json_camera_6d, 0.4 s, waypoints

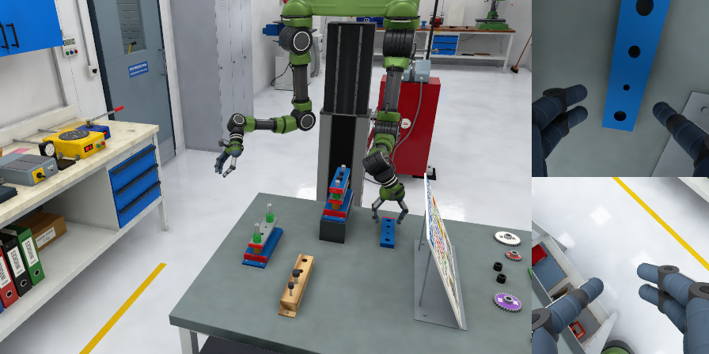R -196 -23 1830, -46 89 5, -60 -35 72, 33, tips 0 -25 145, 12 24 147, -12 25 147. L 464 160 1551, -1 91 40, 98 9 -18, 63, tips 0 41 146, 12 -40 146, -12 -39 147. Base. Camera 1760, -1 -90 -43
{"right": {"position": [-0.196, -0.023, 1.830], "rotation": [-0.659, -0.304, -0.688, -0.597, -0.346, 0.724], "gripper": 0.033, "thumb": [0.000, -0.025, 0.145], "index": [0.012, 0.024, 0.147], "middle": [-0.012, 0.025, 0.147]}, "left": {"position": [0.464, 0.160, 1.551], "rotation": [0.203, -0.393, 0.897, 0.979, 0.094, -0.180], "gripper": 0.063, "thumb": [0.000, 0.041, 0.146], "index": [0.012, -0.040, 0.146], "middle": [-0.012, -0.039, 0.147]}, "base": [0.000, 0.000, 0.000]}

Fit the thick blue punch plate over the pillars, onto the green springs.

{"right": {"position": [-0.196, -0.022, 1.830], "rotation": [-0.658, -0.304, -0.688, -0.597, -0.346, 0.724], "gripper": 0.033, "thumb": [0.000, -0.025, 0.145], "index": [0.012, 0.024, 0.147], "middle": [-0.012, 0.024, 0.147]}, "left": {"position": [0.478, 0.156, 1.571], "rotation": [0.284, -0.421, 0.862, 0.959, 0.111, -0.261], "gripper": 0.063, "thumb": [0.000, 0.040, 0.146], "index": [0.012, -0.039, 0.146], "middle": [-0.012, -0.039, 0.147]}, "base": [0.000, 0.000, 0.000]}
